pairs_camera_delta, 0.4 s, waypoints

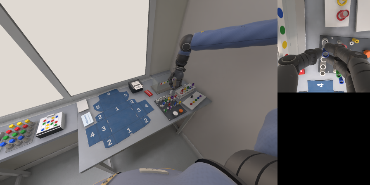R 297 -52 809, 0 70 71, 45 64 -63, 3, tips 0 -14 176, 15 11 178, -15 13 178. Base. Camera 668, 0 -71 -71

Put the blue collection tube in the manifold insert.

position x=+60 y=-49 z=-21 rotation rx=-0.1 ry=-0.9 rz=-0.8 grip=-3 thumb thumb_x=+0 thumb_y=+2 thumb_z=-1 index index_x=+0 index_y=-2 index_z=+0 middle middle_x=+0 middle_y=-2 middle_z=-1 | base forward=+0 left=+0 turn_left=+0.0
